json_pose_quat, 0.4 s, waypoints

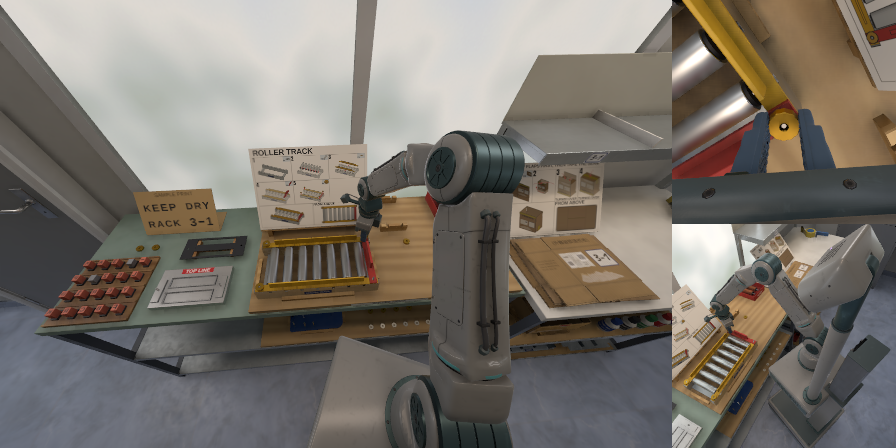R 527 235 94, 0 0 -100, 100 -10 0, 23. Base. Head 18 48. Camera -1 175 735, 64 21 -74, 31 -95 0
{"arm": {"position": [0.527, 0.235, 0.094], "rotation": [0.001, -0.740, -0.672, 0.000], "gripper": 0.023}, "base": [0.000, 0.000, 0.000], "head": [0.314, 0.837]}

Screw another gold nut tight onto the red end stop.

{"arm": {"position": [0.527, 0.233, 0.095], "rotation": [0.001, -0.643, -0.766, 0.000], "gripper": 0.038}}
